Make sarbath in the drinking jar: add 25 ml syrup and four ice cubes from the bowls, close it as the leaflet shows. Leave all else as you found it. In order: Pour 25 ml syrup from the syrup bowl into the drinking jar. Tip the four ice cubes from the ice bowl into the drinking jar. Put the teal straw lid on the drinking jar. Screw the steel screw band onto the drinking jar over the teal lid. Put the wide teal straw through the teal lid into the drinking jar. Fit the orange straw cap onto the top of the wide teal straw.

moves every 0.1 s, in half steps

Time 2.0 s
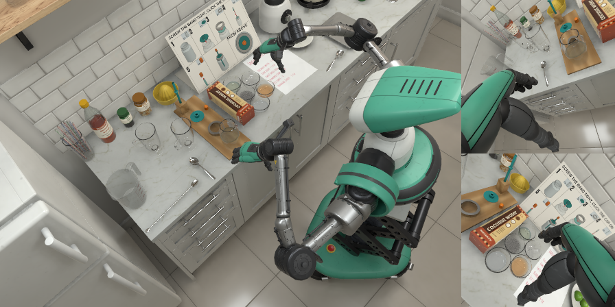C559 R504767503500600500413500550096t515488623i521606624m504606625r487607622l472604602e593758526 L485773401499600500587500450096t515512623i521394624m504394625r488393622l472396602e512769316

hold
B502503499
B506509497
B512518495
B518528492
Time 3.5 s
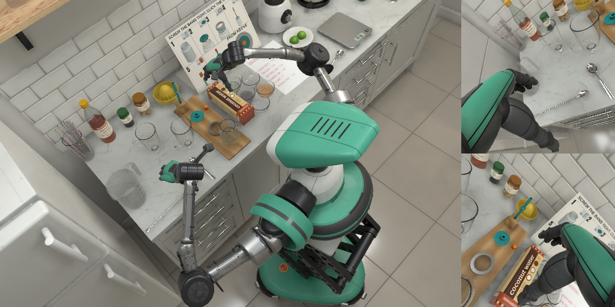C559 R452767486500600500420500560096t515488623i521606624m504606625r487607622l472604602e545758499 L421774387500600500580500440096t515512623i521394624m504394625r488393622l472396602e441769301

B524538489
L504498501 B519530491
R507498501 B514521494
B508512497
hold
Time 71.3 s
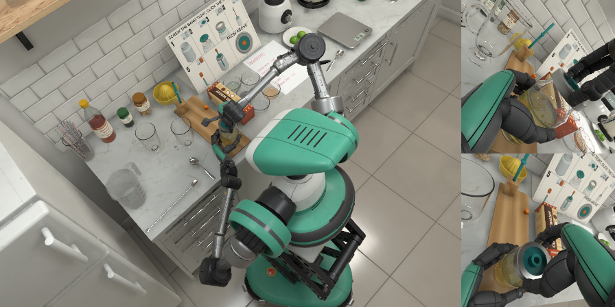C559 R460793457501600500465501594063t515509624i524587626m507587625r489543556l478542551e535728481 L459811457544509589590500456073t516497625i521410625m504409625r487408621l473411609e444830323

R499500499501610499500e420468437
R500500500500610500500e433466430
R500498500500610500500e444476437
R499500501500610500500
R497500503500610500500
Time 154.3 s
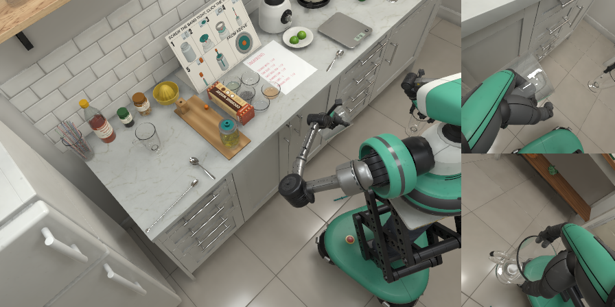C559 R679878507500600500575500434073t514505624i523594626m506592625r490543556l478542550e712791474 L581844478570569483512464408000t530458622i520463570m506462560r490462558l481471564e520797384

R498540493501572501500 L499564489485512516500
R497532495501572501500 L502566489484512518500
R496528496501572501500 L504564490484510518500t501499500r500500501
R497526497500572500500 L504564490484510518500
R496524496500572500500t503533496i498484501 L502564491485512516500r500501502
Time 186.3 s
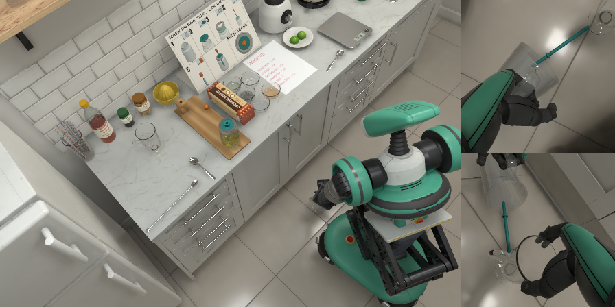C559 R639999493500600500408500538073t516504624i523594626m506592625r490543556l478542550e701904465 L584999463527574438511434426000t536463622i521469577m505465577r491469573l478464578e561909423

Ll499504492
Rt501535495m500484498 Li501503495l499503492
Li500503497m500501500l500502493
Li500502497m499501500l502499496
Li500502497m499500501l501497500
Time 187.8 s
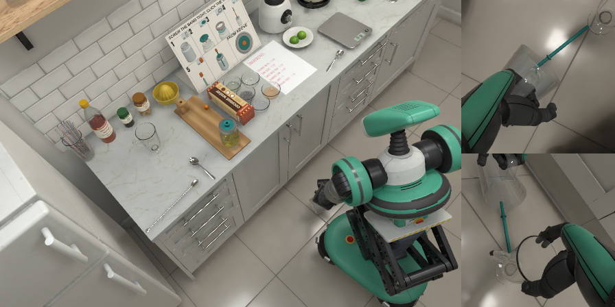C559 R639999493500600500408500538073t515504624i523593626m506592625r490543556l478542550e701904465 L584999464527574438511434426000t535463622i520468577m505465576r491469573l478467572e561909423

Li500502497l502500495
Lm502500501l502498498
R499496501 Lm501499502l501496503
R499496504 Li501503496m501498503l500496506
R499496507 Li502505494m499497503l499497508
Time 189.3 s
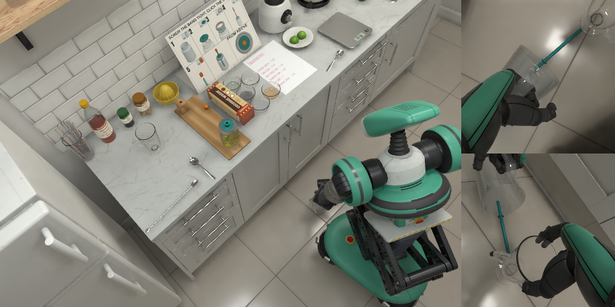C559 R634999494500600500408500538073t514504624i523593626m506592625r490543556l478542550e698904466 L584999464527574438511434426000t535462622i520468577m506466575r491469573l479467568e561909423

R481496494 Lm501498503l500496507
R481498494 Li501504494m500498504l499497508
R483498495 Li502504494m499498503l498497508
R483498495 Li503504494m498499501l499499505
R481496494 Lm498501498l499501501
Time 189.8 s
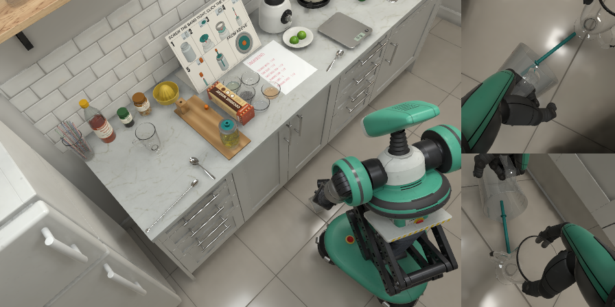C559 R629999492500600500408500538073t514504624i523593626m506592625r490543556l478542550e695905466 L584999463527574438511434426000t535462622i521468578m506464579r491469573l477462578e561909423

R483496495 Li503504493m500502497l500505495
R487498497 Li502504493l500504492
R491498498 Li501504493l502503492
Li500503496l502502492
Lt496494500i499503497l502501494
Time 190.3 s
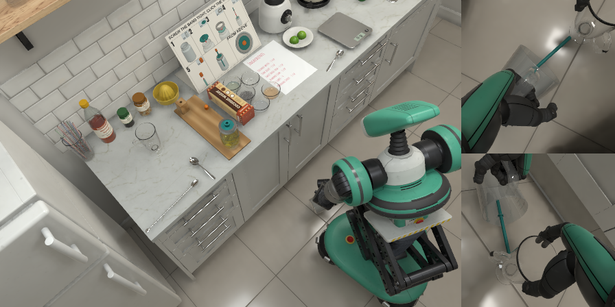C559 R626999492500600500408500538073t514504624i523593626m506592625r490543556l478542550e693906466 L584999464527574438511434426000t536463622i521468577m506466576r491469573l479467570e561909423

Ll502499498
Lm501498501l501498502
Lt497495499i501504494m501497502l500496507
Rt503535495 Li502504493m501497503l499497508
Lm500498503l498497508
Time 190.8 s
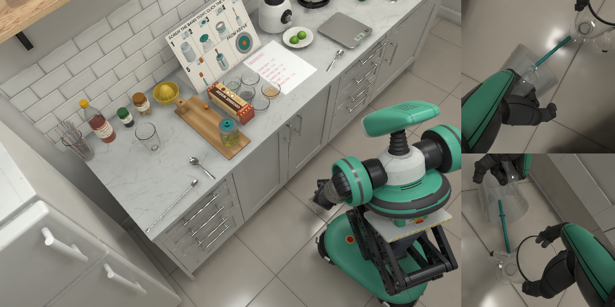C559 R626999492500600500408500538073t514504624i523593626m506592625r490543556l478542550e693906466 L584999463527574438511434426000t535463622i520468578m507464577r491469573l479464574e561909423

Li503504493m499500501l499498505
Li503504492m499502499l499501501
R502496504 Lt497494499l500504495
R502496507 Li501504492m500502498l500504492
R501498511 Li500504493l502503492
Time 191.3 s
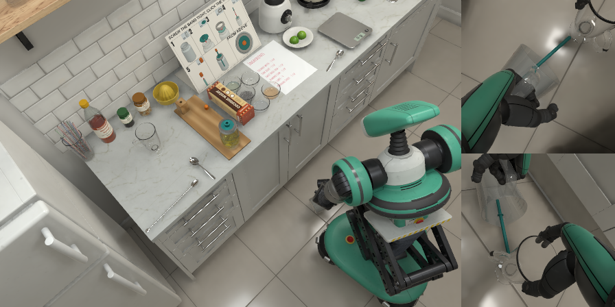C559 R627999492500600500407500538073t514504624i523593626m506592625r490543556l478542550e694906466 L584999463527574438511434426000t537465622i522468577m506465577r491469573l477465574e561909423

R499498513 Lt495494500i500503495l502502492
R496496510 Li500503497l502502494
R495498506 Lt497495500m500499500l502500497
R492498503 Li500503495m500498501l502499502
R490496499 Li500504494m500497502l500497506
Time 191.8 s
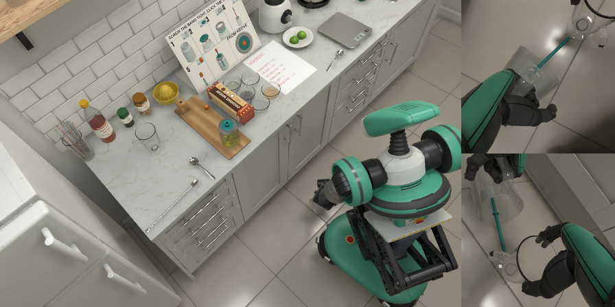C559 R626999495500600500407500538073t514504624i523593626m506592625r490543556l478542550e691905468 L584999463527574438511434426000t534464623i521468578m506466575r491469573l480466569e561909423

R488496495t504535495 Li501504493m500497504l499497508
R487498494 Lm499497505l498497508
R487498494 Li502504493m499499504l498497506
R484496494 Li503504492m500501500l499499501
R484496494 Lm500504496l499502495
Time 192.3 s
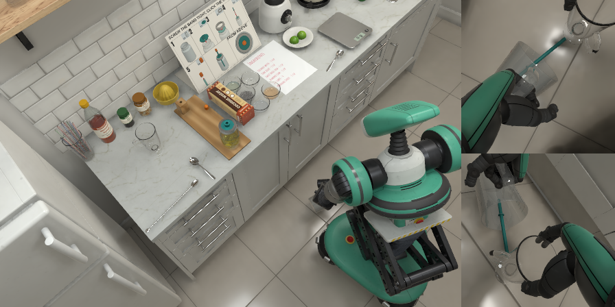C559 R622999493500600500408500538073t515504624i523593626m506592625r490543556l478542550e690906467 L584999463527574438511434426000t537466623i521468578m505463580r491469573l477462579e561909423

R484498494 Li503504492m501503496l502504492
R483498493 Lt495493500i502504492m500501498l501503492
R481496494 Li501504494l501503492
R484496494 Lt495494500i500504495l502502494
R486498495 Ll502502497
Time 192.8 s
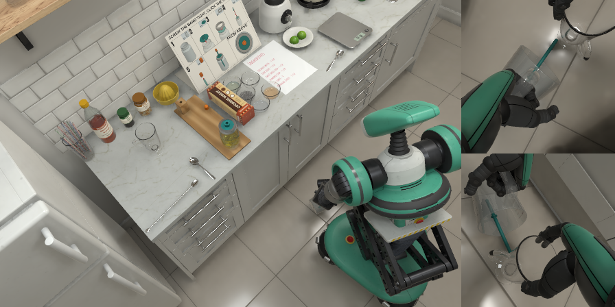C559 R618999492500600500408500538073t516504624i523593626m506592625r490543556l478542550e687907466 L584999464527574438511434426000t536467624i521467577m506466576r491469573l478467569e561909423

R487498494 Li500503496m500498501l502501502
R488498495 Li500505495m501498502l501499506
R491498495 Lt497494500m501497503l500496508
R493496496 Lt497495500m501497503l500496507
Rt501535495 Li501505495m500498502l499495505
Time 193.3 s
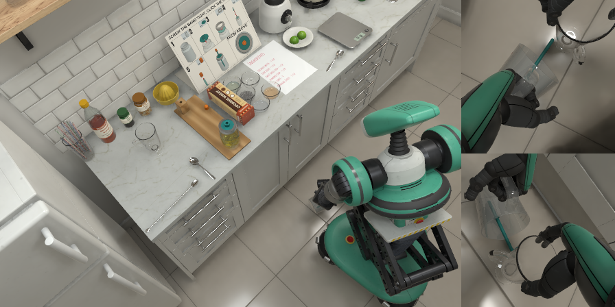C559 R615999490500600500407500538073t516504624i523593626m506592625r490543556l478542550e685907465 L584999463527574438511434426000t535469625i520468578m507464578r491469573l479464576e561909423

Li502505495m499501500l500498500
R500498500 Li503505495m499503498l501500495
Ll501503492
Ll501503492
Lt497493500i501505495l502503494
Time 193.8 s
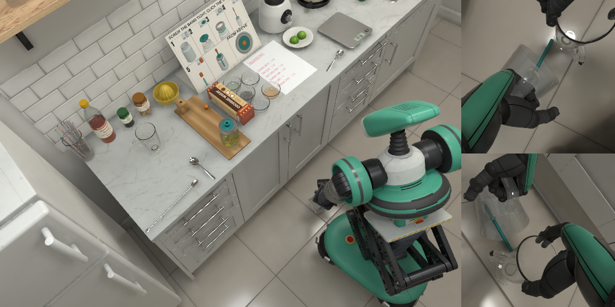C559 R615999490500600500407500538073t515504624i523593626m506592625r490543556l478542550e685907465 L584999463527574438511434426000t535470625i522468578m506466577r491469573l478464573e561909423

Li499504496l502503496
Li499504495m500499500l502503499
Li499503496m500498501l502502502
Lm501497502l501500504
Ll500497507
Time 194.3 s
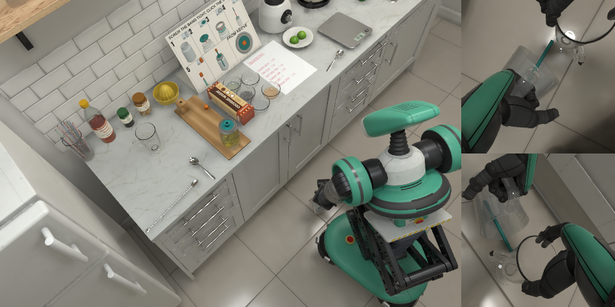C559 R615999490500600500408500538073t515504624i523593626m506592625r490543556l478542550e685907465 L584999463527574438511434426000t533471626i521467578m506466576r491469574l480467571e561909423

Lm500497503l499496507
Lm500499503l499495505
Lm499501502l499496501
Li501505495m499503499l500499497
Li501506496l501502493
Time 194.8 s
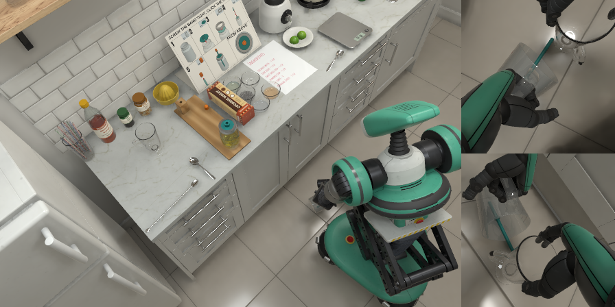C559 R615999490500600500408500538073t515504624i523593626m506592625r490543556l478542550e685907465 L584999463527574438511434426000t533471626i520467578m506464579r491469573l478462577e561909423

Li502506497m500501498l501503492
Ll501503493
Li501506497l502503496
Li500506497m501500499l503504499
Li499505495m501499499
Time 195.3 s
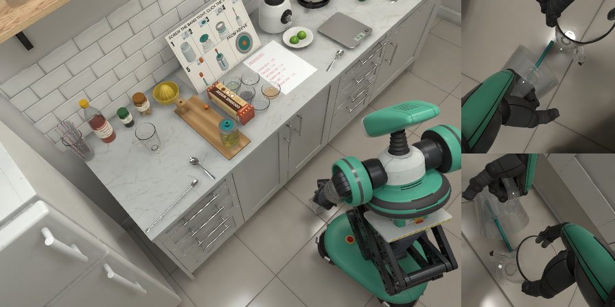C559 R615999490500600500408500538073t515504624i523593626m506592625r490543556l478542550e685907465 L584999463527574438511434426000t534472626i522467578m506466576r491469573l480466570e561909423

Li499504496l502501503
Li500503496m500498500l501498506
Lm499498501l500496507
L499498501500500500500m499498503l499496505
R503496503 Lm499500503l499495502
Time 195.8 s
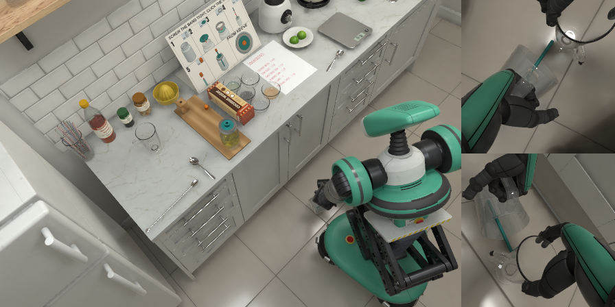C559 R615999490500600500408500538073t515504624i523593626m506592625r490543556l478542550e685907465 L584999463527574438511434426000t533471626i521467578m506464576r491469574l479465576e561909423

R507496504 L497496500501500499500i500505495m500501501l499496499
R514494505 L494494498502500494500l500499497
R520492504 L490492496502500491500i499506496l501502493
R527490505 L487490497505500488500i499506497m500501499l502503494
R530488505 L484488497506500487500l502503495
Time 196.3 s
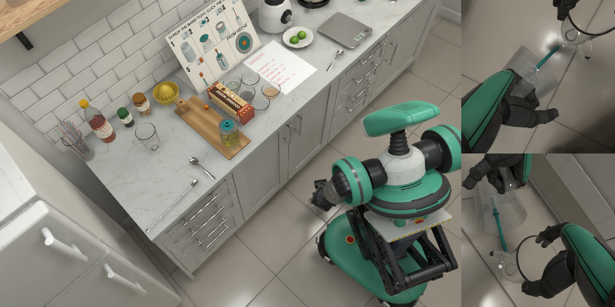C559 R619999491500600500408500538073t514504624i523593626m506592625r490543556l478542550e689906466 L583999463531573439506435425000t533471626i521467578m506465577r491469573l479464571e558909421

R533486508 L481486494505500486500i500506497l503504498
R535482509 L480484496506498484500m500500499l503504499
R539474510 L477484493507498483500i501507497l503503500
R542470510 L475482492507500480500m501500500l501500503
R543466509 L474480493507500477500i501506497m501499501r500499500l500497506
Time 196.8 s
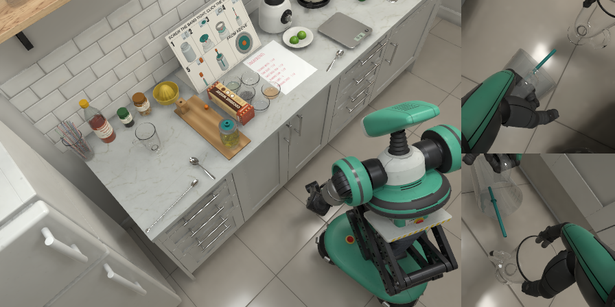C559 R629999494500600500408500538073t514504624i523593626m506592625r490543556l478542550e701902469 L577999461543570443497438421000t533472626i521468578m506466576r491470573l480468571e552908415

R543464509 L473478492507500477500i501506496l499496506
R545464510 L473478492509500478500m500500501l499496504
R543464512 L471476490510500477500i500506495l498495500
R542462510 L474474490508498475500i499505495l500498498
R540458509 L477472493508498475500i498505494l501500495
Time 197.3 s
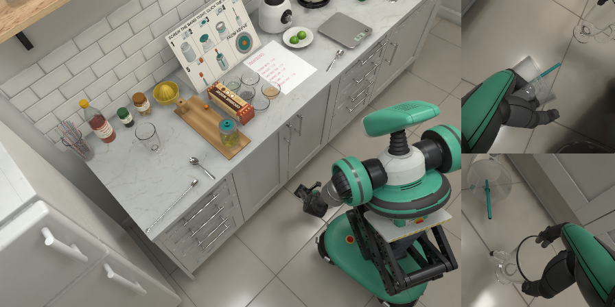C559 R640999497500600500407500538073t514504624i523593626m506592625r490543556l478542550e714894472 L571999459557563448484446417000t533473626i521468578m506466577r491469573l477462575e548907413

R540454506 L477468493508500475500i498505494l501503494
R536450505 L477466493508500475500l502503495
R530452505 L478462494508500475500t500490498l502504497
R526458504 L483460495508500475500i500505494m499500499l503504499
R520468502 L484462497507500480500i501505494l502502501
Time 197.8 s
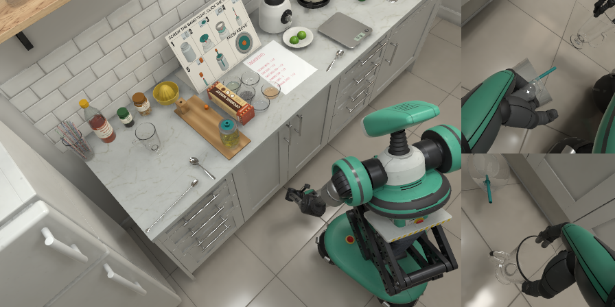C559 R649996498500600500407500538073t514504624i523593626m506592625r490543556l478542550e725884474 L566999458570553452473457414000t532471626i520468578m506466577r491469573l480467569e545906413

R511478502 L486466495505500483500i502505494m498500499l500499504
R504488501 L490474496503500487500i503505495m499500500l499498503
L494482498502500491500m500499500l499498503
Rt503535495i498483501 Lm502499501l499498501
L500496500i501505494
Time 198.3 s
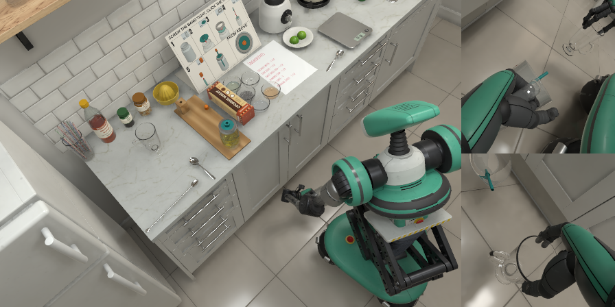C559 R651993498500600500407500538073t515504624i523593626m506592625r490543556l478542550e727882474 L564999457575547454469463413000t534470625i522468578m505465576r491469574l479466573e543905412

Li499505494m503500502
Li497505494m502500503
Li496505494m501500503
Lm498499502
Lm497498501
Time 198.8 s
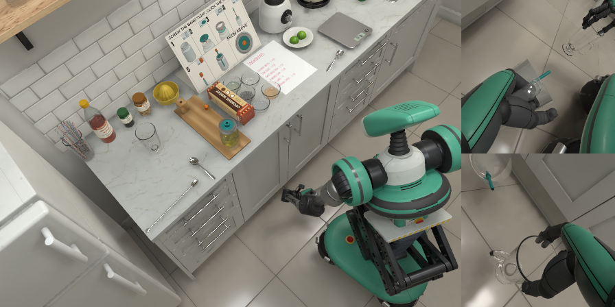C559 R651993498500600500407500538073t515504624i523593626m506592625r490543556l478542550e727882474 L564999457575546453469462413000t531470626i520468578m507466578r491469574l478465573e543905412

Li500505494m497498499
Li501505495m497499498
Li503505495m498500497
Li503505495m500501497
Li504505495m502502498
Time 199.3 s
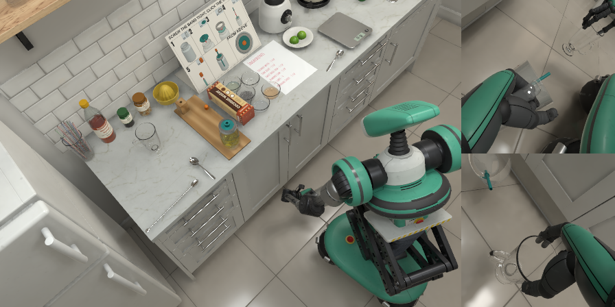C559 R651993498500600500407500538073t515504624i523593626m506592625r490543556l478542550e727882474 L564999457575546453469462413000t533470625i522468578m503465575r491469574l478465573e543905412

Li502505495m503502499
Li501505495m503502502
Li498505494m502500502
R501494501 L500496500i497505494m500499502
R503488503 L499490501503498500500i496505494
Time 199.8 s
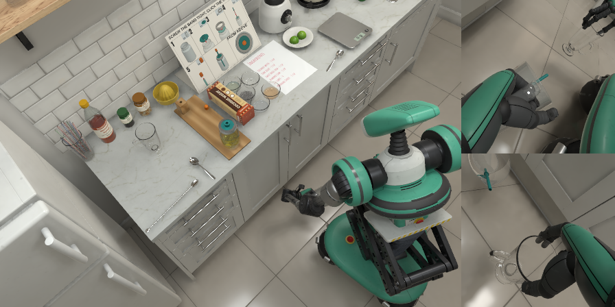C559 R651993498500600500407500538073t515504624i523593626m506592625r490543556l478542550e727881475 L564999457575546453469462413000t532470625i521468578m507467576r491469573l478465573e543905412

R504476504 L500478503504496498500i496504494m498497501
R509460505 L500462506503494497500m498497502
R510446509 L502448507504492496500i499505494m498497502
R515430513 L503430511507490495500i501505495e476482433
R516418515 L506416514508488494500i503505495m500500501l501500500e475476429
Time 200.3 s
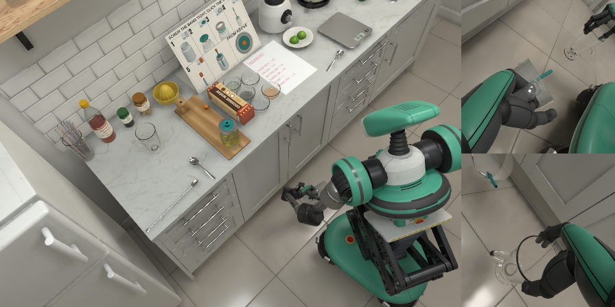C559 R653982500500600500407500538073t515504624i523593626m506592625r490543556l478542550e732872477 L565988459579546460474466410000t530470626i520468578m504464577r491469573l478465573e540903399

R521410516 L509406514507488493500i503505495m502502500e476474433
R521408516 L512402513507490493500i504505495m503504499e479474439
R519406517 L512398516507492493500m504504498e480470445
R519404517 L514396518507492493500i501505494m503503497e479468452
R521404519 L517394517505492494500i499505494m501500498
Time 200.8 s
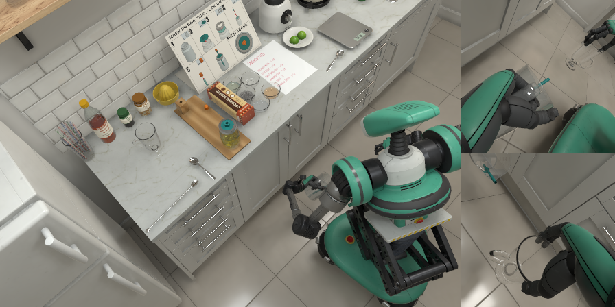C559 R659958505500600501407500538073t515504624i523593626m506592625r490543556l478542550e741853476 L569962464585544470480473406000t534470625i523468578m508468576r491469573l478465573e533895383

R521404519500500500500 L519392517504492496500i497505494m498498500
R519404517 L519390517504494496500i496505494m498498501r500501500
R518408516 L519392517505494494500
R515422513 L518396516505494494500i497505495m499498502
R512438511 L516404515504494496500i498505494m498498502
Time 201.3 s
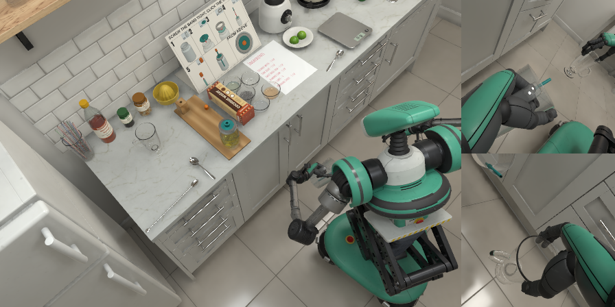C559 R664934509500600501407500538073t515504624i523593626m506592625r490543556l478542550e748841464 L575934468588542477485477404000t530470626i520468578m506466576r491469574l478465573e528886375

R507458507 L516418512503496497500i500505494m498497503
R504472504 L513434509503496497500i501505494r500499500
L507456507i503505494
L504472504i503505494m501500500
R500498500t501535495 L503486503501500499500i503505494m503502498
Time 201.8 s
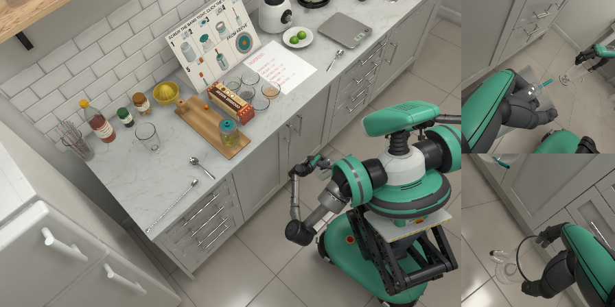C559 R665928510500600501407500538073t515504624i523594626m506592625r490543556l478542550e749839461 L578919471589541480488479403000t532470625i522468578m505464578r491469574l478465573e525882373

Lm503503496
Li500505494m504503496
L499500499i498505494m502503497
Li496505494m499500500r500501499
R500494500 L500496500m497499502
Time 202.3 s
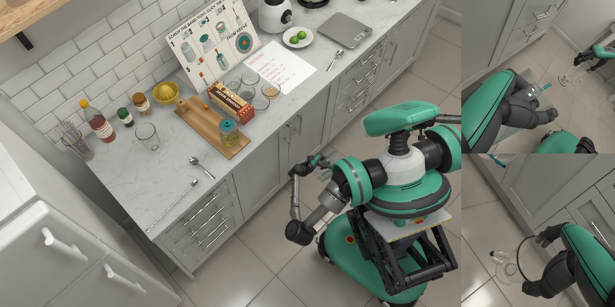C559 R665928511500600500407500538073t514504624i523593626m506592625r490543556l478542550e749839461 L578919471589540480488479403000t532470625i521468578m508468574r491469573l478465573e525883373

R500486500501500501500e500490497 L500486500i496504494m498498502e501490499
R499474501e501476499 L499476501503500500500i498504494e507482498
R499462501e500462503 L500466500i499505494m500499501e510474498
R500458500e500456503 L501460499i501505494r500499501e511468497
R501452499500500500500e500452500 L500454500i503505495e511462497
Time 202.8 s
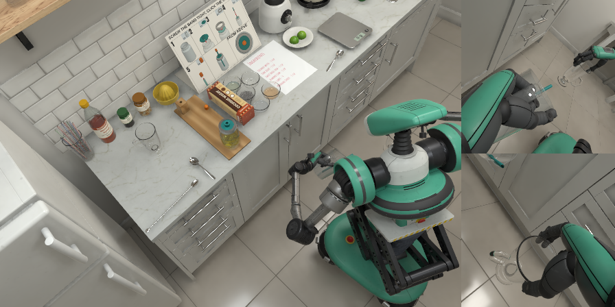C559 R665921511500600501407499538073t514504624i523593626m506592625r490543556l478542550e749832461 L578912471590540481488480403000t530470626i520468578m506466576r491469573l478465573e527877373

R501444501e501448496 L500446500501500501500i503505494r500498501e510456498
R501440499e501448493 L499442499i504505494e508454497
R500448500e500452497 L501450499i502505494e510456498
R500452500e500454497 L501454499i501505494e510458498
R500454500501500501500e498456496 L500456500i498505494r500501500e508458499
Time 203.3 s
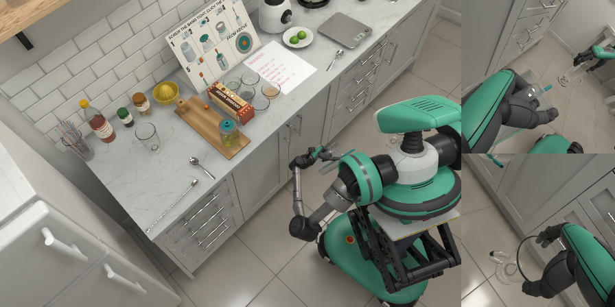C559 R665909511500600501407499538073t514504624i523593626m506592625r490543556l478542550e749819460 L578899471589540481488481403000t533470625i523468578m506466576r491468574l478465573e529866372

R500456500e498458496 L500458500i497505494r500502500e508458499
R499456499e498460496 L500458500i496505494r500503499e510458501
R500454497e498458496 L500456500i496504494m499500500r500503499e508458499
R501456499e498460496 L499458499e508458499
R501456501t503535495e498462496 L500460497i499505494r500500499e508460499
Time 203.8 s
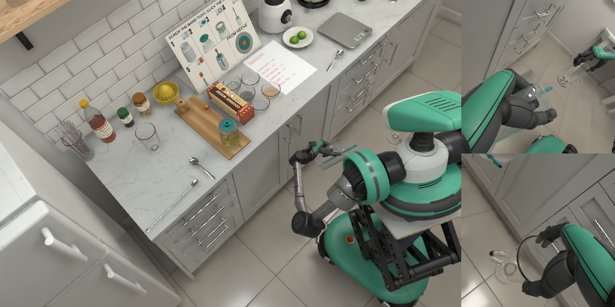C559 R665896511499600502407498537073t514504624i523593626m506592625r490543556l478542550e748808459 L578886471589540481488481403000t530470626i519468577m505466576r491471573l478465573e532855373

R500460497e498464496 L501462499i501505494r500498500e508460499
R500460500e498464496 L501462499i503505495e510460501
R500456500e497462495 L500458500i503505495e510458501
R501454499e498460493 L500454500500500500500i504505495r500498501e508456499
R500452497e498460493 L500454500i503505495r500498501e507458501
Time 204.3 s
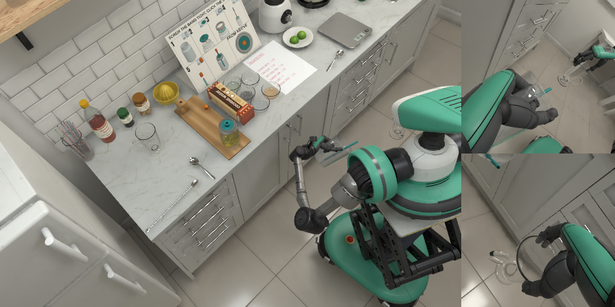C559 R665885511499600502407498538073t514504624i523593626m506592625r490543556l478542550e748798458 L578876471589540481488481403000t533470625i522468578m505466576r491469573l478465573e534844373

R500458497499500499500e497464495 L500458500i501505494r500498501e508460499
R500458500e497464495 L500460500i498505494e508460499
R500458500e497464495 L500460497i497505494r500500501e508458499
R500456500e498462493 L500458497500500500500i496505494r500501500e508458499
R501456499e498464493 L501458499i496504494r500502500e507458501
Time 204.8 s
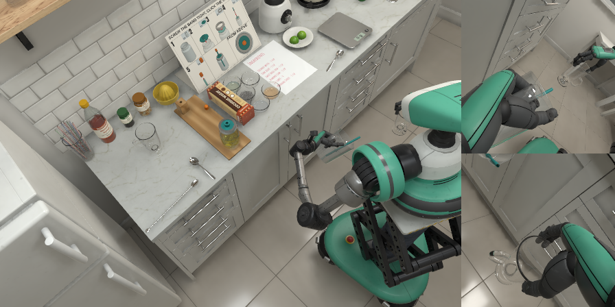C559 R665876511499600501407499537073t514504624i523593626m506592625r490543556l478542550e747788456 L578866471589540481488481403000t532470625i521468578m505466576r491468574l478465573e536833373

R500456497e498464493 L500458500r500503499e507460501
R501460499e498466493 L500462500i499505494r500503498e507460501
R500460500e498468493 L499462499i501505494r500501498e509460502
R499460499e497468492 L501460499500500500500i503505494r500499500e510460501
R500462500e495470493 L501466499i503505494e511462502
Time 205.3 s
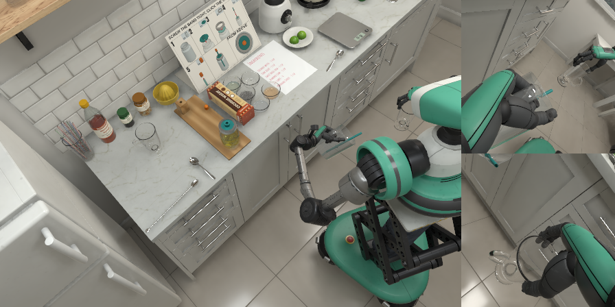C559 R665865511499600501407499538073t514504624i523593626m506592625r490543556l478542550e746780454 L578856471590540481488480403000t531470626i520468578m505466576r491471572l479465573e539822373

R501470499499500499500e495476493 L501474499i504505495r500498501e510466504
R501482499e497488495 L499482499i503505495r500497501e509478502
L499490499497500500500i501505494r500497501e504492501
L500498500i498505494r500497501
L500498500500500500500i497505494r500499501
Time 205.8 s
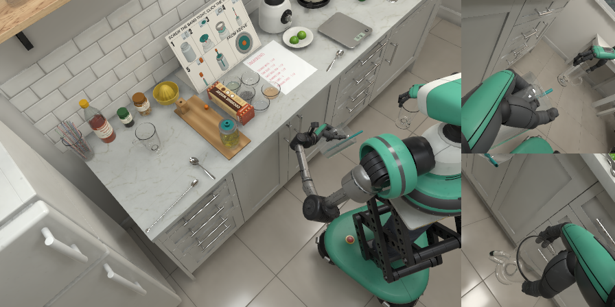C559 R665861511500600500407500538073t514504624i523593626m506592625r490543556l478542550e745777453 L578851471590539480488479403000t533470625i522468578m505466576r491467574l479465573e541818374

Li496505494r500501500
Li496504494r500504499
Lr499505498
Li499505494r499505498
Li501505494r500501499
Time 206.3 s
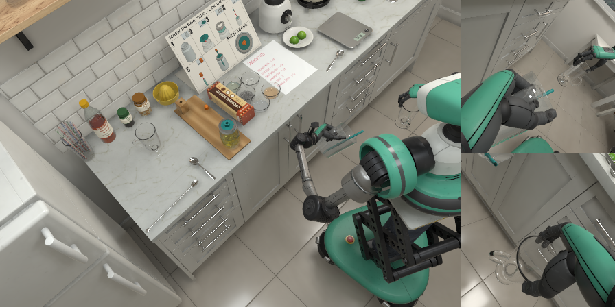C559 R665861511500600500407500538073t514504624i523593626m506592625r490543556l478542550e746777453 L578851471590540480488479403000t530470626i519468577m505466576r490471573l478465573e541818373

R500492500 L500494500i503505494r501498500
R501486499500502500500 L500486503501500501500i503505494
R504474498500504500500 L502476504502500504500i504505495r500498501
R503472500 L502474504i503505495r500498501
R501482501 Li501505494r499498501
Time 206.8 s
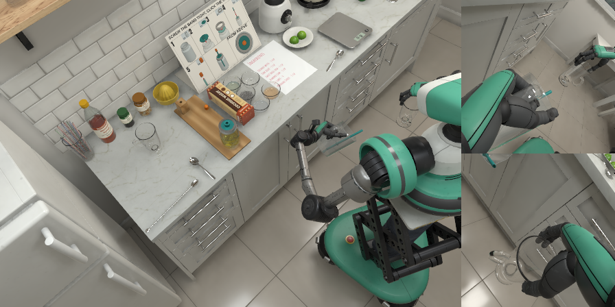C559 R666857511500600501408500539073t514504624i523593626m506592625r490543556l478542550e747775452 L578848472589541480488480403000t533470625i523468578m505466576r491469573l478465573e540817373

L500494503i498505494r500498501
Li497505494
L500498500i496505494
Li496504494r500501500
Lr500502499
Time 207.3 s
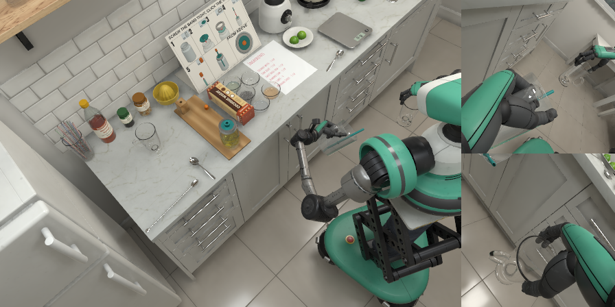C559 R666857511500600500408500539073t514504624i523593626m506592625r490543556l478542550e747775452 L578847472589541480488479403000t530470626i520468578m505466576r491468574l479465573e539817374

L500498500i498505494m501500500r500503499
Li501505494r500503498
Li503505494r500500499
Li503505494r500499500
Li504505495
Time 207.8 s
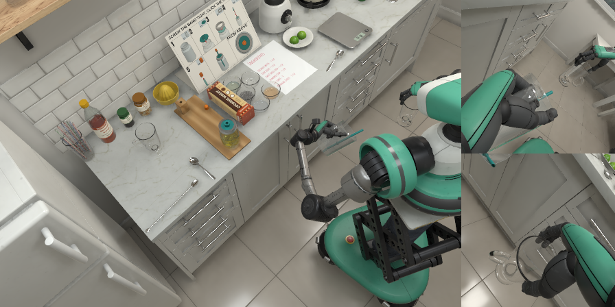C559 R666857511500600500408500539073t514504624i523593626m506592625r490543556l478542550e747775452 L578847472589541480488479403000t532470625i521468578m506466576r491470573l479465573e540817374

Lr500499501
Li501505494m499499500r500498501
Li499505494m499500500
R503490500 L500492500i497505494r500498501
R503482500500502500500 L502482504500500503500i496505494
